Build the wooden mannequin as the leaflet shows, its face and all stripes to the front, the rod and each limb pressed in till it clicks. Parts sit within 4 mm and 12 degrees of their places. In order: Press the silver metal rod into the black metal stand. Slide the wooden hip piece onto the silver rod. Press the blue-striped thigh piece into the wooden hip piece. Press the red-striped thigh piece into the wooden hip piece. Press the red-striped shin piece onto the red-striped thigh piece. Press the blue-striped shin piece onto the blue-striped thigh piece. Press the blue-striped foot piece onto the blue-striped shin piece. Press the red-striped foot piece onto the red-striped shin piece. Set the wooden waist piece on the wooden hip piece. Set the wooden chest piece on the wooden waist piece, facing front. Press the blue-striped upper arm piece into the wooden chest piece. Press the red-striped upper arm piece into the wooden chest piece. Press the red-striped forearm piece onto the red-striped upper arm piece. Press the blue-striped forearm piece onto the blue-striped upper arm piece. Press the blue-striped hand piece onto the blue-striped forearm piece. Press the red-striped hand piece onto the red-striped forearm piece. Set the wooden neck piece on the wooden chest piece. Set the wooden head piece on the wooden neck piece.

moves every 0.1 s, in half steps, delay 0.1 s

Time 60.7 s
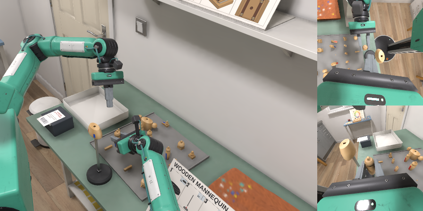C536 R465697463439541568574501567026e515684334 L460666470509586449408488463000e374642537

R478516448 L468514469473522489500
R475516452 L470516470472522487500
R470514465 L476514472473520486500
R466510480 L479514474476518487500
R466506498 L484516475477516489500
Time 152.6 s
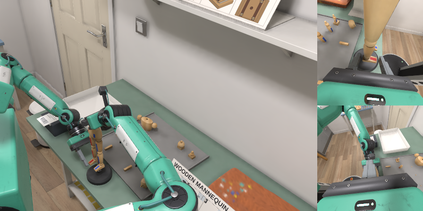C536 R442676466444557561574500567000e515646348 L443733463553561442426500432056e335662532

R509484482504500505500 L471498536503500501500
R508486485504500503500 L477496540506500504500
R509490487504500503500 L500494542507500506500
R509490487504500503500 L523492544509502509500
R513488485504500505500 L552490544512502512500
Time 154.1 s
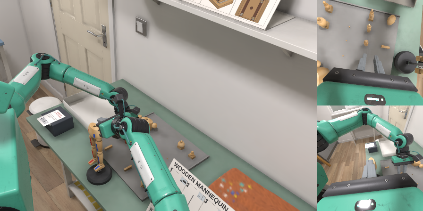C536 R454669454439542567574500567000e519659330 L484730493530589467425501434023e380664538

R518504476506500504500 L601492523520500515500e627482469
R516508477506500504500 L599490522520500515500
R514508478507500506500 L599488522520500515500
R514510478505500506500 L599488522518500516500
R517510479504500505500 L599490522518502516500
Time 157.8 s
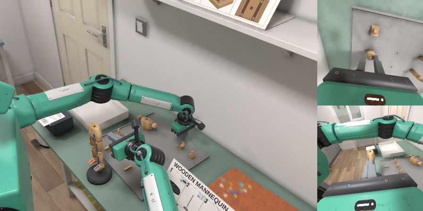C536 R464675442435527571574501567000e517678313 L538741506501600500423501436008e446667503

hold
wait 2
L497480499
L496460497
L489438496500498500500
L476430491
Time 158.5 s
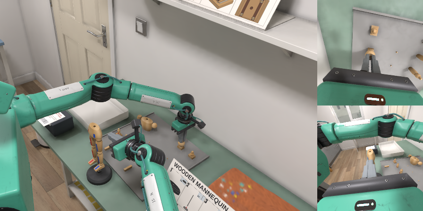C536 R464675442435527571574501567000e517678313 L538738506501600500423501436007e445665504

L456422486e466448536
L440420480
L427420477
L423424472
L422428470499498503500
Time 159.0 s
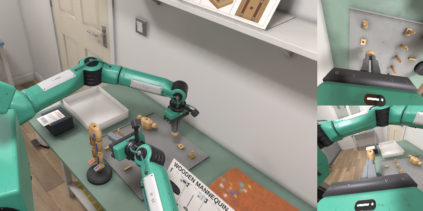C536 R464675442435527571574501567000e517678313 L526718502501600501423501436007e434652515

L420428471
L418432472
L417432470
L417434469498498501500
L417434469
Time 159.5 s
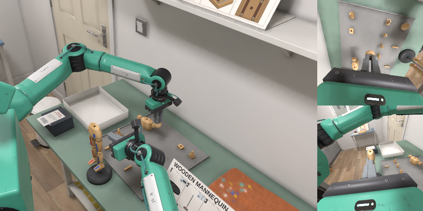C536 R464675442435527571574501567000e517678313 L504699494501600501424501435007e414641526

L415436469e447472518
L414436468e447468514
L415438465501498502500e451474512
L415440465e452482511
L415440465e451480510
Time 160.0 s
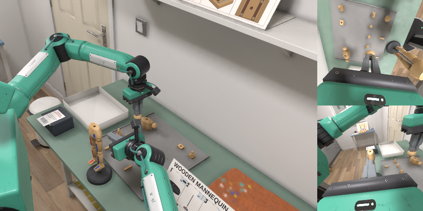C536 R464675442435527571574501567000e517678313 L484684487501600501425501434007e401635530

L412442464
L411444462
L412448459498498501500
L418456457
L424468456
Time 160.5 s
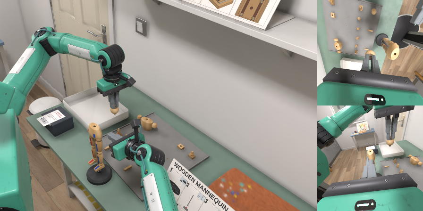C536 R464675442435527571574501567000e517678313 L460669477502600501426502433007e386630533

L441486459499500503500e484488499
L458502462e493492499
L476516467e505496497
L487522473
L494516483
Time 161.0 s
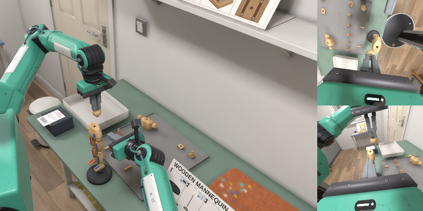C536 R464675442435527571574501567000e517678313 L448669468500600500426501433007e384629533

hold
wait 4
L499498498
hold
hold
hold
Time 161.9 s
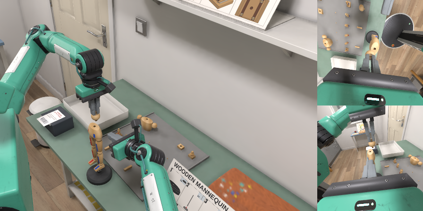C536 R464675442435527571574501567000e517678313 L448670467500600500426500433007e384629533

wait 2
L496502486
L495506476503500501500
L494508474
L496506478
L496502486
hold
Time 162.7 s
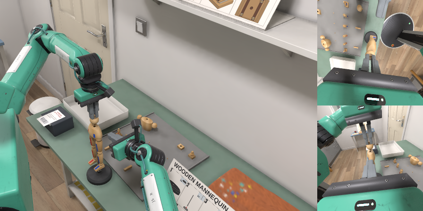C536 R464675442435527571574501567000e517678313 L447672462500600501426501433007e387628532

hold
hold
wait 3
L498502496503498501500
L500506496504498503500
L500506496
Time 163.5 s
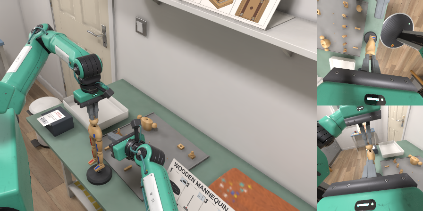C536 R464675442435527571574501567000e517678313 L447673462499600502426501432007e389627531

L498506496
L496506497
L497506499
L499502498
hold
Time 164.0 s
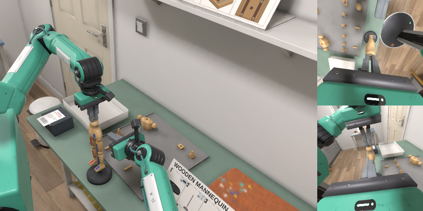C536 R464675442435527571574501567000e517678313 L447674462499600502426501432007e389628531

hold
hold
L497504499
L499510498
L499508498
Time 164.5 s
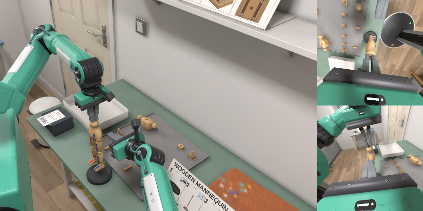C536 R464675442435527571574501567000e517678313 L447675462499600502426501432007e389629532

L498502496500500500516
hold
L497500499
hold
hold
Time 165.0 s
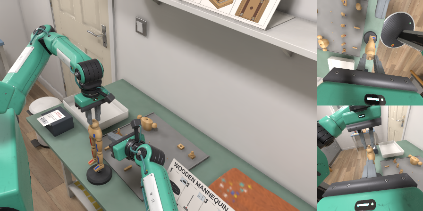C536 R464675442435527571574501567000e517678313 L447676462499600502426501432023e389629532

hold
L499478498
L499458498500496500500
L504450503502484499500e495476494
L507458510502472499500e492476493
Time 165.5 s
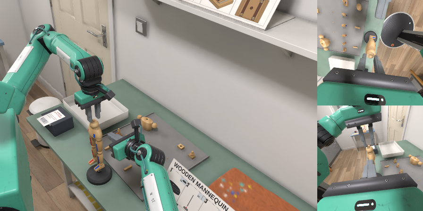C536 R464675443435527571574501567000e517678313 L447672462499600502427501432023e389627531

L513464523500466500500
L519470531500462500500
L524478537502462499500
L525484539501462497536
L526492541501462497500
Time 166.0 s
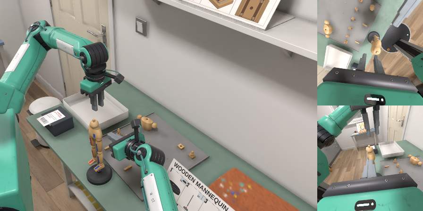C536 R464675442435527571574501567000e517678313 L451664468498600502451501413023e386624530

L526498541502460499500
L526502541502460499500
L526506541502462499500
L525508539501462497500e496502502
L525512539501462497500
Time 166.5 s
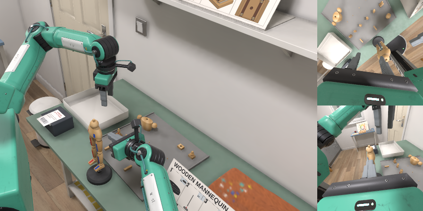C536 R464675442435527571574501567000e517678313 L459664480498600502484502401059e385626531

L525514539502460499500
L525516539502460499500
L524518537501462497500
L523520535501462497500
L523522535500462500500
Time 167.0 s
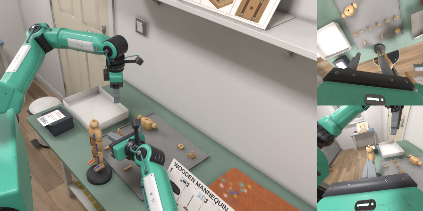C536 R464675442435527571574501567000e517678313 L465668491499600502519502402059e384627532

L523522535500462500500
L523524535501462497500e506502499
L521526534501462497500
L520524533502462499500
L519526531502464499500
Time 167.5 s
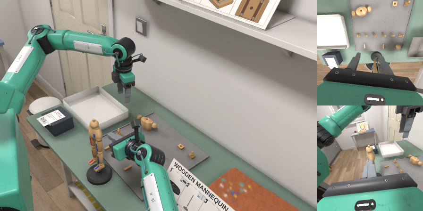C536 R464675443435527571574501567000e517678313 L472675501499600501552501415059e385629532

L512516516502476499500
hold
hold
R498498496502500499500 L498496496
hold
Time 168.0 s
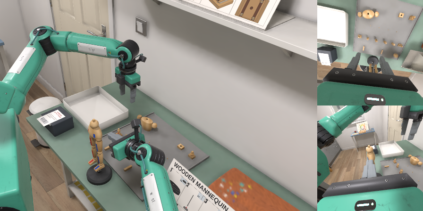C536 R464675443435527571574501567000e517678313 L474678505499600501566502425059e387630533

hold
hold
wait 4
L507512510500484500500
L516524524499468498500
L522532532499462498500
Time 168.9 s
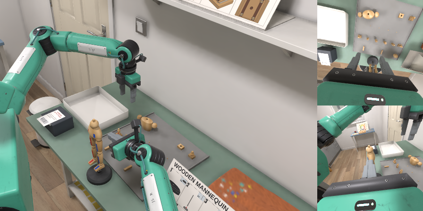C536 R464675442435527571574500567000e517678313 L475679506499600501569502428059e387631533

L521532530500462500500
L518532529502462499500
L518532529502460499500
L518534529502460499500e517508499
L517534527501462497500e519506498
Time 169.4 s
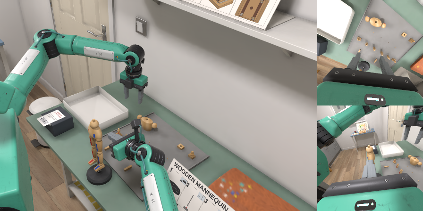C536 R464675442435527571574500567000e517678313 L481689515499600501592501460059e391634533

L517534527501462497500e519508498
L516536525499462498500e519510498
L516538525500462500500
L516536525502462499500
L516536525502462499500
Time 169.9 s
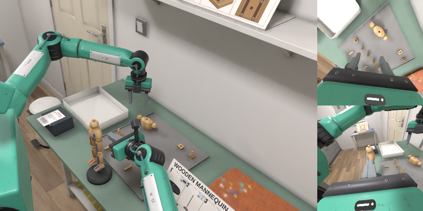C536 R464675443435527571574500567000e517678313 L486698522499600500600501490059e393636533

L516538524500460500500
L516538524499460498500
L515540522501462497500
L515540522502462499500
L514540520502462499500
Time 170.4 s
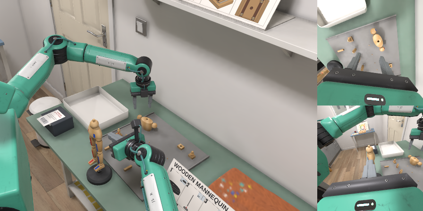C536 R464675443435527571574500567000e517678313 L490709529500600500597500526059e398640532

L514540520500462500500
L511542519500462500500
L510544517501460497500
L510544517501460497500
L509544515500462500500e525516493
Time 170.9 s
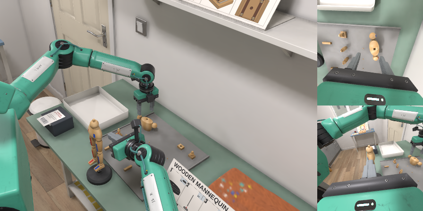C536 R464675443435527571574500567000e517678313 L494721535500600500582500558059e402645532

L508544512500464500500e527514492
L504540505502472499500
L501532502502480499500
L500516500
L499504498
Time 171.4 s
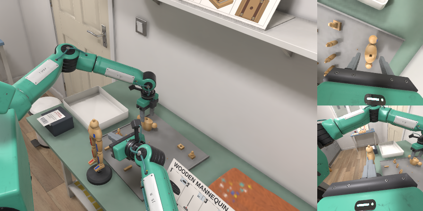C536 R464675443435527571574500567000e517678313 L496732538500600500562500578059e407648531

hold
hold
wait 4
L499510498
L499526498498500501500
L499536498
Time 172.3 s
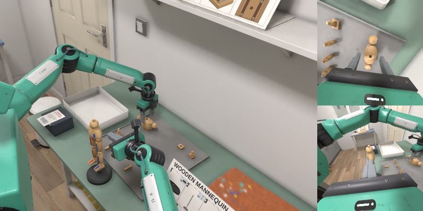C536 R464675442435527571574500567000e517678313 L496734538500600501561499579059e407649531

L499534498
L498528496
L499520498
hold
hold
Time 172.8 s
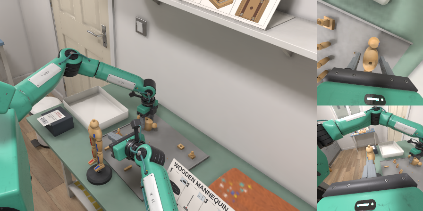C536 R464675443435527571574500567000e517678313 L496742538500600500562500579059e409653530

hold
L498496496500500500460
L498498496500500500460
L499498498500500500460
L499498498500500500490
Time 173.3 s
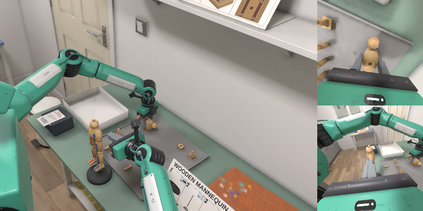C536 R464675442435527571574500567000e517678313 L496743538500600499562501579042e409654530

L497498499502500499490
L497498499502500499490
hold
hold
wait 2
L499478498
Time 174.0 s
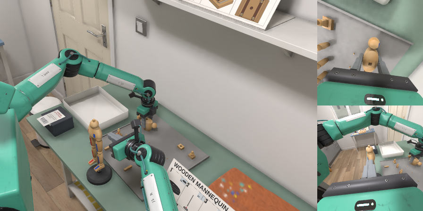C536 R464675442435527571574500567000e517678313 L496743538500600500561500579042e409654530

L498458496500502500500
L497448495500512500500
L496454491500526500500
L495456489500534500500
L491456486500538500500
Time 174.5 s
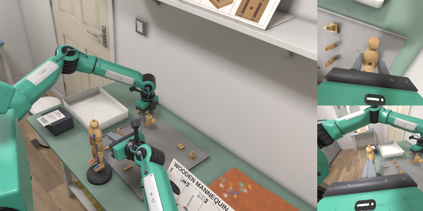C536 R464675442435527571574500567000e517678313 L495733538500600500571500571042e407650531

L490456483500538500500
L489456481500540500500
L488456479500540500500
L485458478500540500500e489480501
L483460479500538500500
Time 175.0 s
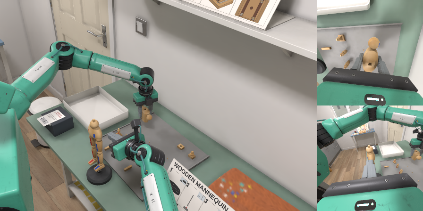C536 R464675442435527571574500567000e517678313 L493723533500600500591500541042e402646532

L484460476500538500500
L486460476500540500500
L484460475500540500500
L484460475500538500500
L484460475500538500500
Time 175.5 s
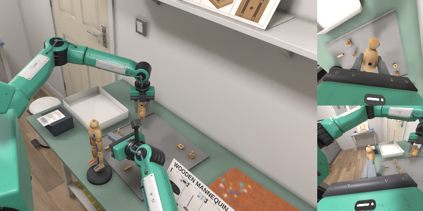C536 R464675443435527571574500567000e517678313 L489713528501600500600499507042e397642533

L484462475500540500500
L484462475500540500500
L483462473501540502500
L484462475501538502500
L484462475500538500500e493484499
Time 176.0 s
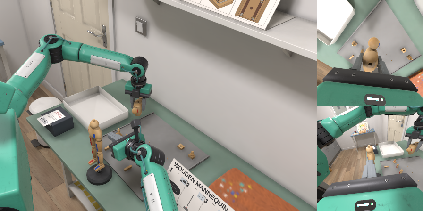C536 R464675443435527571574500567000e517678313 L485704522500600500596500471042e393639534

L483464473500538500500
L483462473500540500500
L484466475500538500500
L490478483500524500500
L496490491
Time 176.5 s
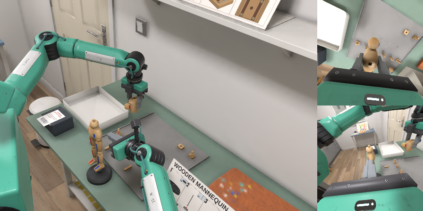C536 R464675442435527571574500567000e517678313 L481695516500600501580500440042e389636534

hold
hold
L492482488500516500500
L484468476500532500500
L482462471500538500500
L482464471500538500500
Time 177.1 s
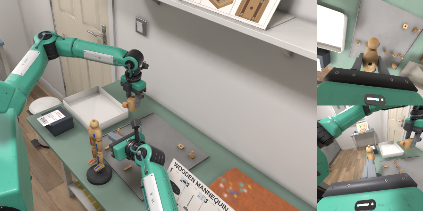C536 R464675443435527571574500567000e517678313 L479691513500600500570500428042e388635534

L483464473500540500500
L481464474501540502500
L482464471501540502500e498486496
L482466471500540500500e497482495
L482466471500538500500e496488497
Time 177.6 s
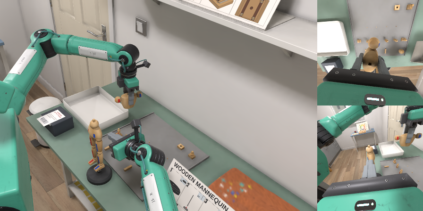C536 R464675443435527571574500567000e517678313 L475683507500600501543501410042e386633534

L480466472500538500500
L479466470500540500500
L481466469500540500500
L481466469501538502500
L481468469501538502500
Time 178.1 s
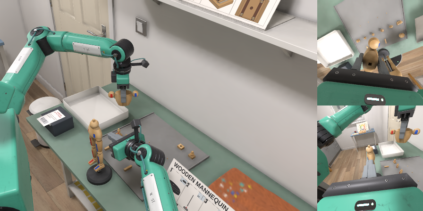C536 R464675443435527571574500567000e517678313 L470675500501600501508501400042e384631533

L481468469500540500500
L480468467500540500500
L478470468500538500500e500486496
L478470466500538500500
L479472466500540500500
